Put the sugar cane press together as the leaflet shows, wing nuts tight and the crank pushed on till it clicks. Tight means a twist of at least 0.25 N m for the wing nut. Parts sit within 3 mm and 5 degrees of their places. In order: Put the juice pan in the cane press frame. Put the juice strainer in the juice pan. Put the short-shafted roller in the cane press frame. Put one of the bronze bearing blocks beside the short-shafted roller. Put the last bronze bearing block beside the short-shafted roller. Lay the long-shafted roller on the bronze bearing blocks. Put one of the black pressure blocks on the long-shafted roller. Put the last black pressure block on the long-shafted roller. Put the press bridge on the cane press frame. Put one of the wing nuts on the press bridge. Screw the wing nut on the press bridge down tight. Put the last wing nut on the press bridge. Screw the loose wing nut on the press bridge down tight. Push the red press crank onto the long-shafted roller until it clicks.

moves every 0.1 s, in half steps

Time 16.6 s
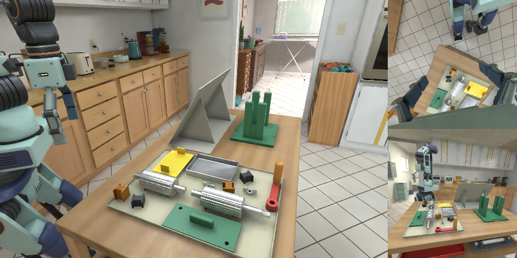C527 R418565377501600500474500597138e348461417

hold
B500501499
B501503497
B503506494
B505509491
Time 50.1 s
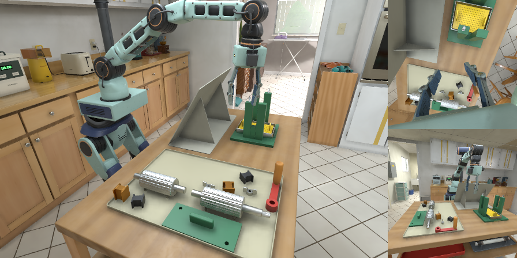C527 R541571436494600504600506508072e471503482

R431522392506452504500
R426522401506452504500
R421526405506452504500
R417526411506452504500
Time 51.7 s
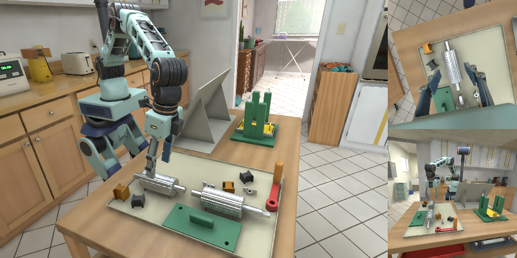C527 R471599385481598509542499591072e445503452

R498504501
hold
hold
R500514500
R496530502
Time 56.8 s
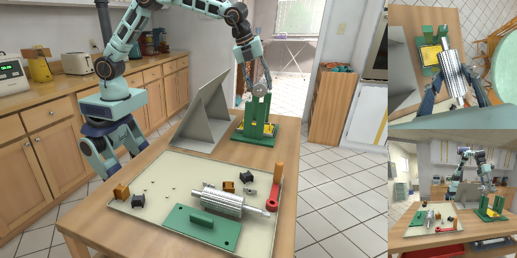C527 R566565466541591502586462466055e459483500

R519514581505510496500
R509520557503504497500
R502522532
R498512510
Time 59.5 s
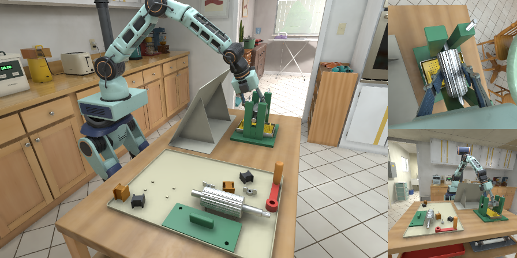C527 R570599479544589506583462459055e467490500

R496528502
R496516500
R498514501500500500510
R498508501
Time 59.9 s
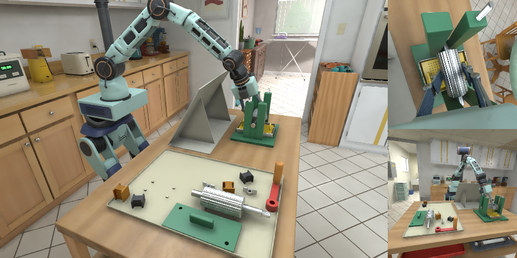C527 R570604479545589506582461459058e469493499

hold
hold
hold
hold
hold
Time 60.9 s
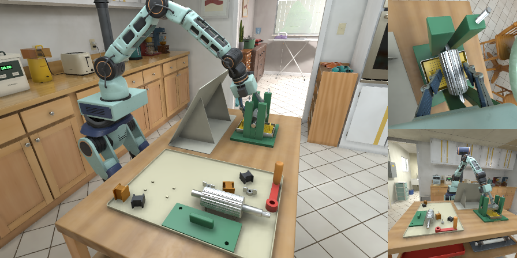C527 R568601479544589506583462459065e468491500

R471428508
R463408509
R457394507
R454394493
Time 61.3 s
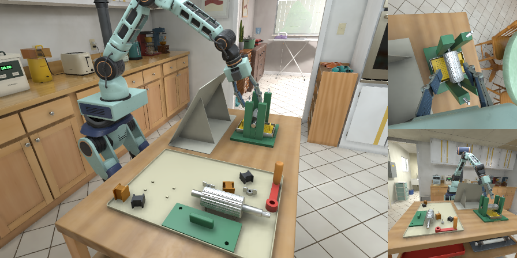C527 R560582481545589506582461459065e456480504

R454406469499500503482
R460438432500500504500
R465468397499500507500
R465492382498500510500
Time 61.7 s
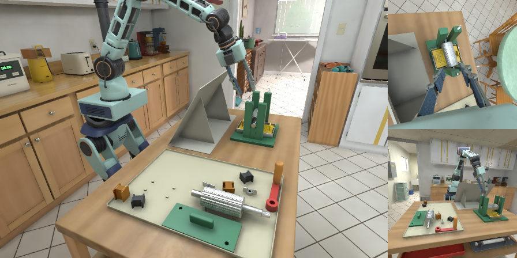C527 R552568471543590505583462459047e448475501

R461498382494500511500
R454500387492500512500
R447504385492502512500
R444508387491502515500
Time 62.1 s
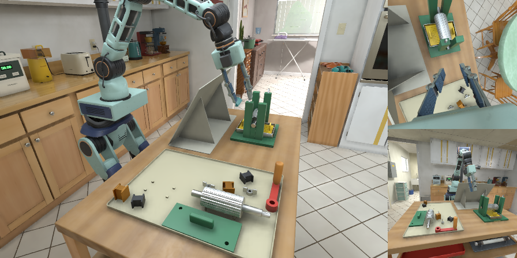C527 R541568442535594500586468461047e450478493

R440510395491500515500
R435512397491500515500
R428512400491500515500
R422514407491500515500
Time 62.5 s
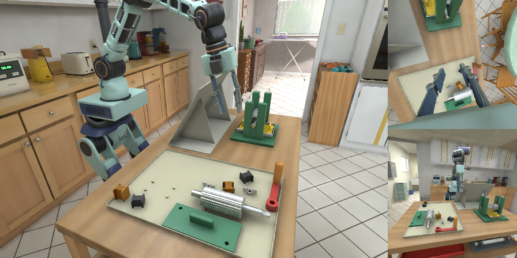C527 R527570420524597495589476462047e451481485

R417516411491500515500
R413516417491500515500
R406520422491502515500
R401522429491502515500
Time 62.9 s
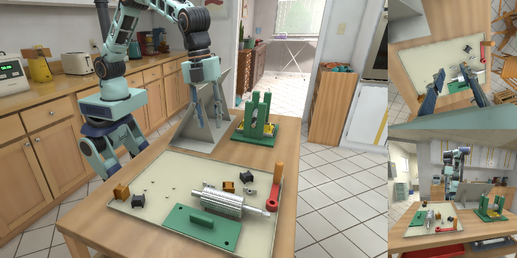C527 R508574401513598488592483463047e449483479

R398520434491500515500
R393522441493500514500
R389524449493500514500
R391526459491500515500
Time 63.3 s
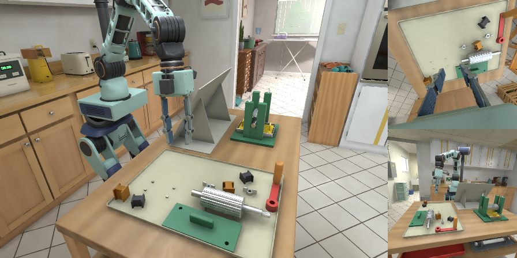C527 R484579388503598483593491464047e445483475

R388528465491500515500
R386532472493500514500
R385534479494500511500
R392538487495500509500
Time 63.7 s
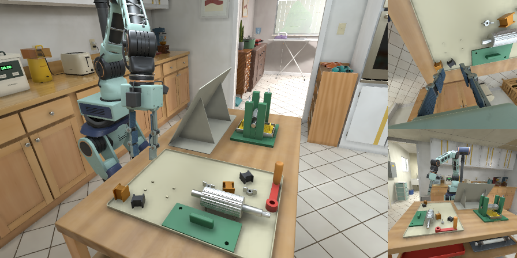C527 R463585382495597478593497465047e440481473

R404540493496502506500
R432538498
R459532500499500503500
R480522500
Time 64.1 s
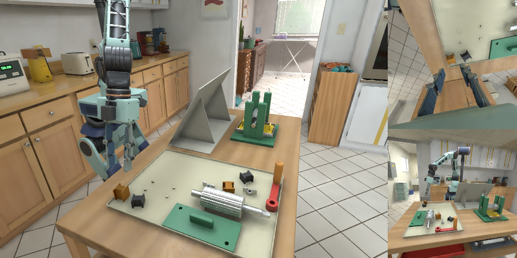C527 R444594381491597476593499464047e437480471

R494514500
hold
R500502500
hold
hold
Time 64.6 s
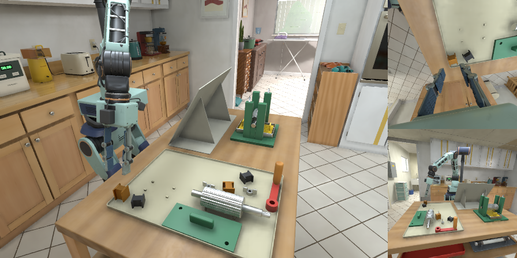C527 R443596381491597475593500464047e437481470

hold
hold
R502500499
R502502499
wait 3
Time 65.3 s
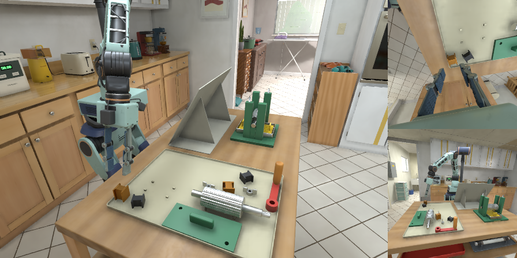C527 R443597381491597475593500464047e437481470

R500512500
R501528497
R501546493
R502554490
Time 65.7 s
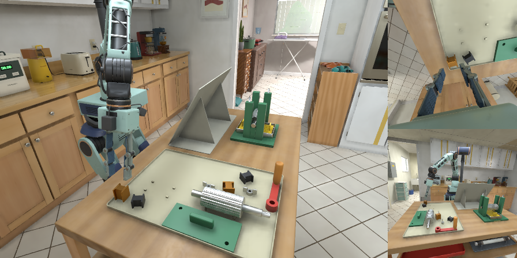C527 R443602380491597476593500464047e439484467

R501550493
R500538496
R497528499
R499522498
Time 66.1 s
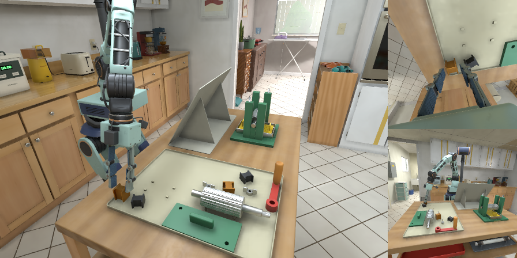C527 R443611379491597476593500464047e441488463

hold
R500504500
hold
R500500500502500499476
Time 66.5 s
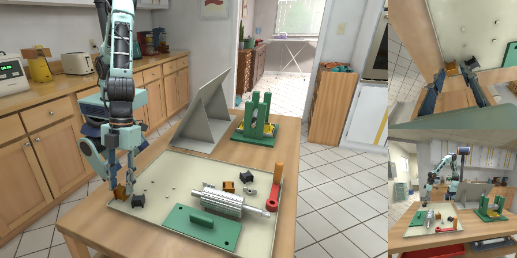C527 R443613379491597476593500464047e441489462

hold
R500500500500500500500
hold
hold
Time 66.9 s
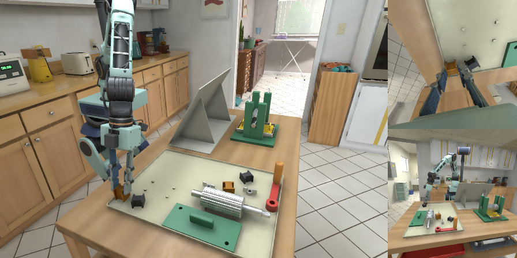C527 R443613378491597476593500464033e441489462

hold
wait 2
R501488502
R501472502
R500454500
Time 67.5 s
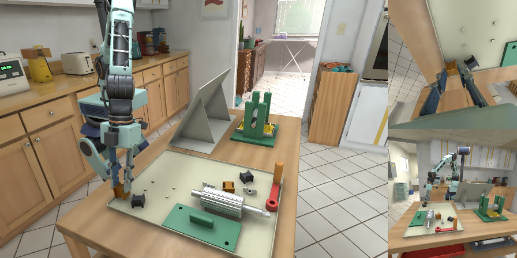C527 R443611379491597476593500464032e440487463

R505440502
R524424511500498500500
R547414524500494500500
R570414538503488501500
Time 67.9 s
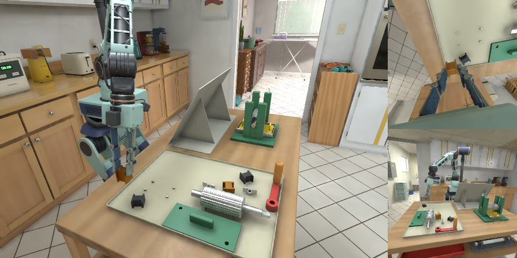C527 R448595381492597476594500466032e439481471

R585420547504482500500
R589432551504476500500
R593440556504472500500
R597446561504468500500
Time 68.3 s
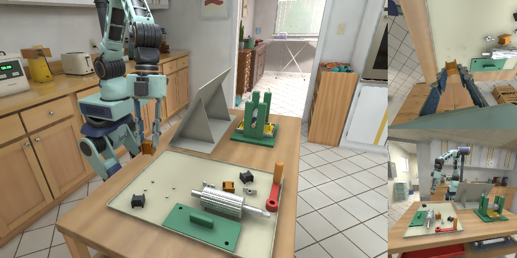C527 R467579393495597478598501483032e438475482

R599450565504466500500
R595456566504466500500
R597460570504466498500
R597462570504466498500
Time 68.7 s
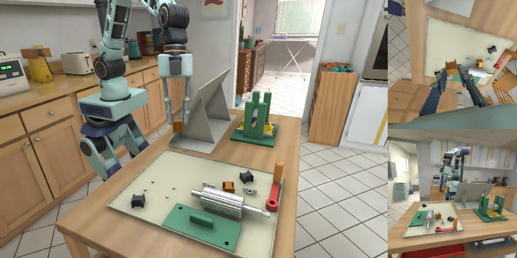C527 R489570407500598480600501508032e439473488

R597462574502466499500
R595468575502466499500
R595472577501466497500
R594474580501466497500
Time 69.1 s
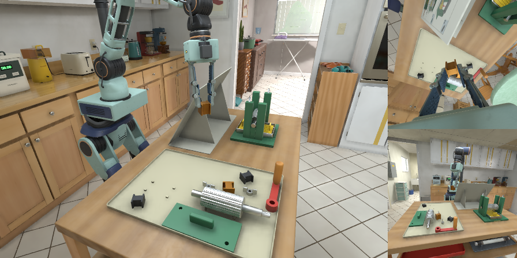C527 R507563422505598482595501531032e442473493

R591476581501466497500
R591476583501466497500
R592480585501466497500
R590484586498466496500
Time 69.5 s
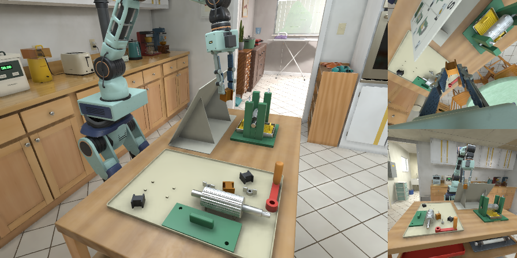C527 R530558442511598485582499557032e447475496

R589486586498466496500
R586488590498466496500
R586490592498466496500
R585494592498466494500
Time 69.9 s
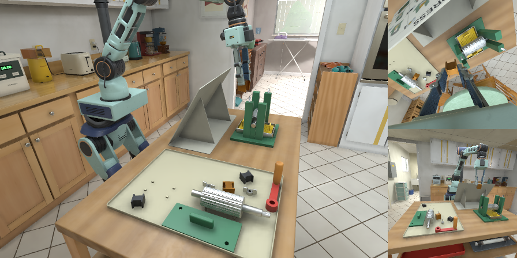C527 R550555462517598487565499576032e455480500

R584498595498468494500
R580504597497474497500
R578510597497478497500
R572518593498484496500
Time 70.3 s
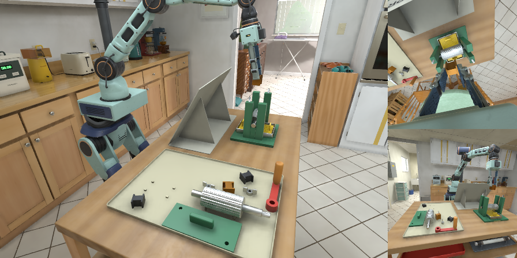C527 R567556483521597488547500588032e466488505

R558524582498490496500
R539530557
R522532532501498497500
R509522511
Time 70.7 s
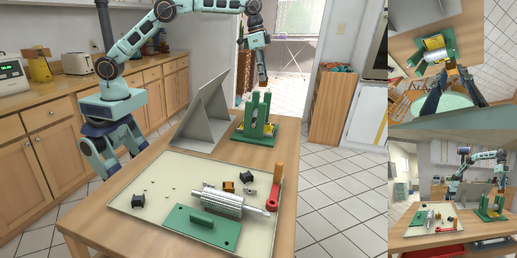C527 R577563496523597489543500590032e473496510

R501510502
R498500501500500500500
hold
hold
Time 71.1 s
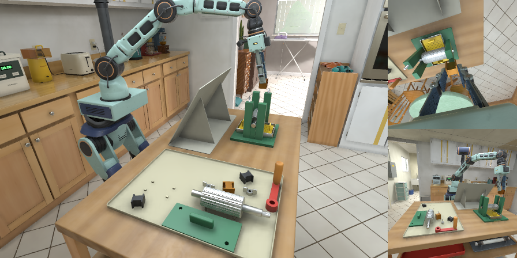C527 R577564496523597489543500590032e473496510

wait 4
R500500500
R500504500
R497508499
R497510499
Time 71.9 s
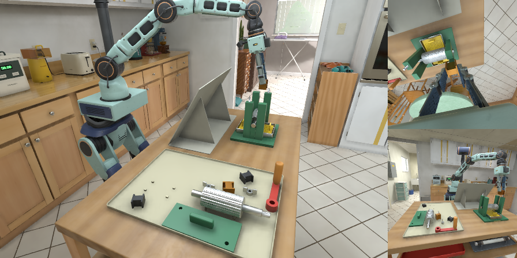C527 R577565496523597489543500590032e473496510

R498508501
R500510500
R500510500
R500510500
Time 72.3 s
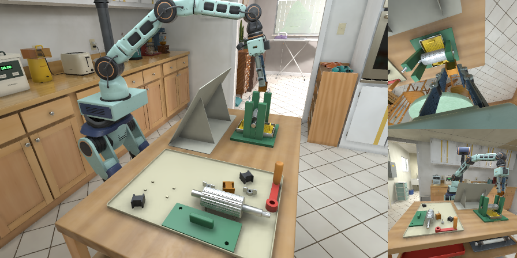C527 R577568496523597489543500590032e473496510

R500508500
R498508501
R498506501
hold
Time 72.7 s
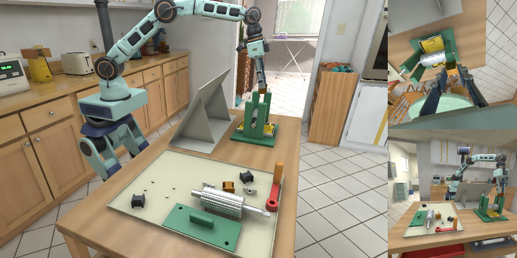C527 R577570496523597489543500590032e473496511

hold
R500508500
R500518500
R500536500
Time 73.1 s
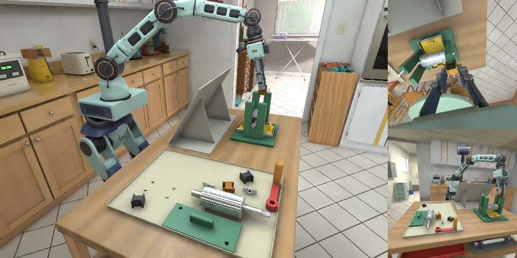C527 R577573496523597489543500590032e473496511

R498550501
R500560500
R500558500
R497550499
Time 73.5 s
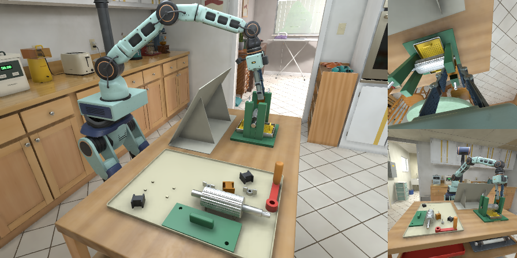C527 R577585496523597489543500590032e475499511

R497534499
R498520501
R500516500500500500510
R500508500500500500509
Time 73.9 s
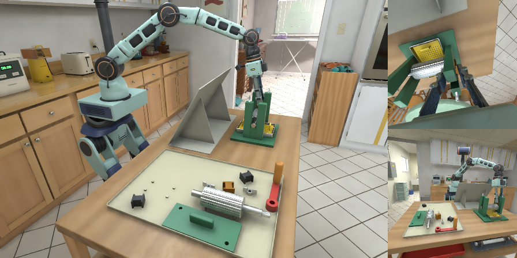C527 R577591496524597489543500590035e476500511

hold
hold
hold
hold
R498488501
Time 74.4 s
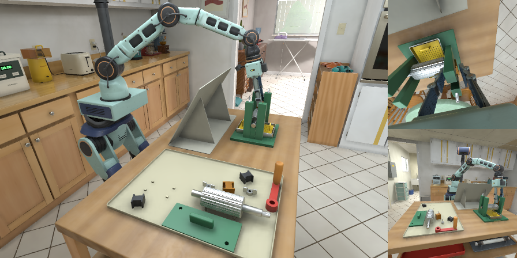C527 R577591496523597489543500590042e476500511

R498470501
R496444502
R493426499
R491410480500502500500
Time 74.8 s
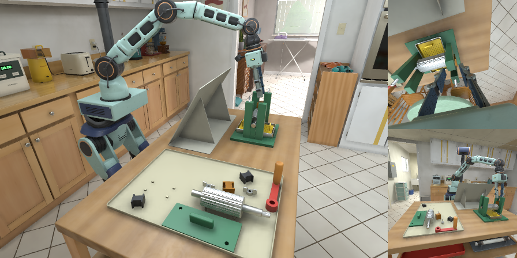C527 R576580496524597489543500590042e473496511

R489414455500504500507
R485444419501512502500
R480476391502520504500
R475498378502530504500
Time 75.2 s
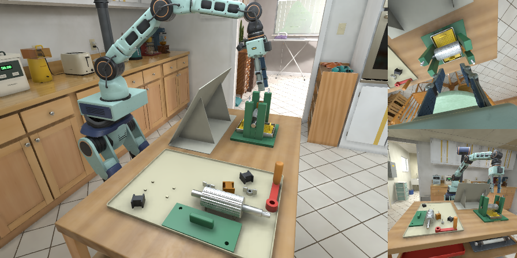C527 R573567480522597487551500586049e471494504

R472506382499536503500
R466512384499538503500
R463516386499540503500
R459518383496542502500
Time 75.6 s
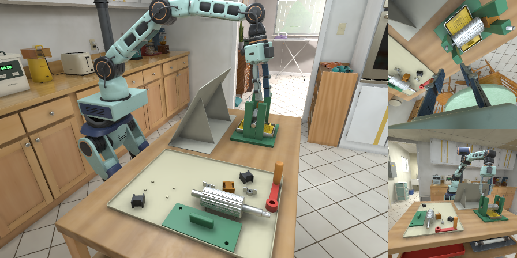C527 R564570451515597482576501565049e472497496

R456520386496542502500
R452522392496540500500
R450524391496540500500
R444528393495540498500
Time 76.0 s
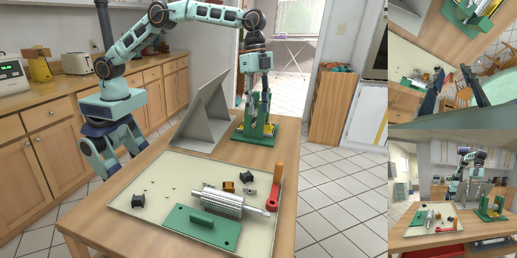C527 R555574430508597476591502542049e472501488

R442530394493538499500
R438530394493540499500
R438534400492540497500
R434538404492538497500
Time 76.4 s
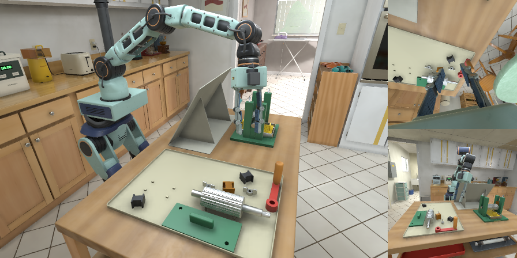C527 R542582407502596471599502513049e471504480

R431542408492534497500
R436546416493526499500
R443550431495518498500
R457546451497510499500
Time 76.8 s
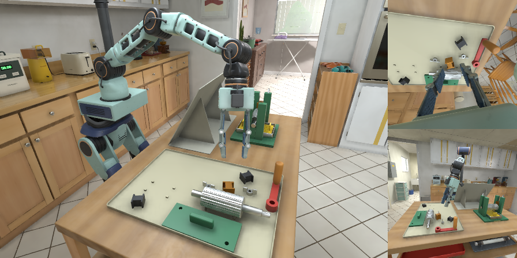C527 R526593387497594467600500491049e469507473

R475536472
R490524487
R497514497497500499500
hold
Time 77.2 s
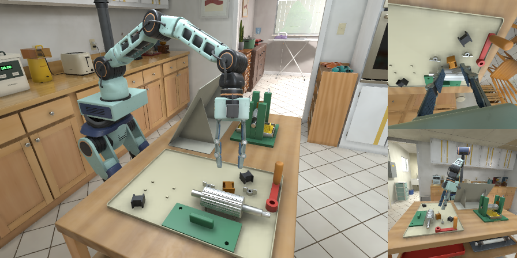C527 R524598385497594466600500491049e469509471

R500500500
hold
hold
R500514500
R499528498
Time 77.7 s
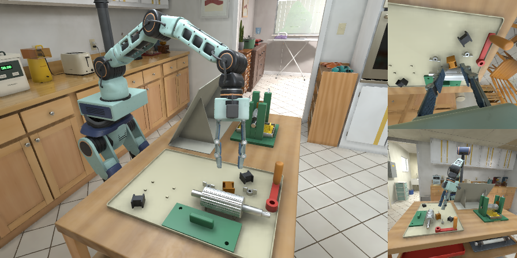C527 R524599384497594466600500491049e469509471

R498546496500498500500
R498552494
R498548494
R500536496
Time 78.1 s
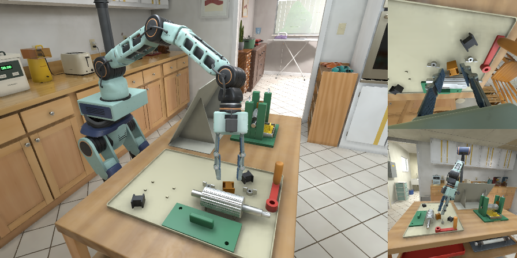C527 R524609383497594466600500491049e471514469

R500528496
R499522498
R499512498
hold
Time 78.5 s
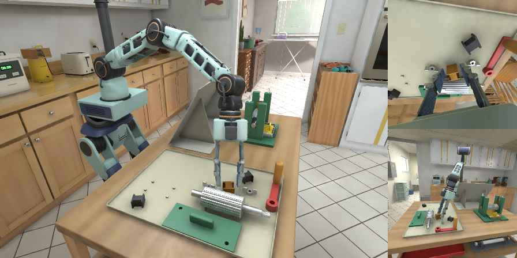C527 R524614383497594466600500491049e471516468

hold
R500500500501500502476
hold
hold
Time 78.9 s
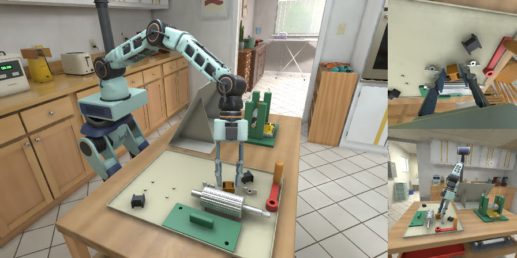C527 R524614383497594466600500491043e472517468

hold
hold
hold
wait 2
R501496502
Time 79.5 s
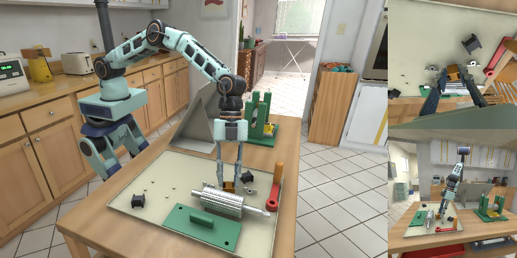C527 R524614383496594466600501491033e472517468

R502494506
R501492513
R500492520
R501496523
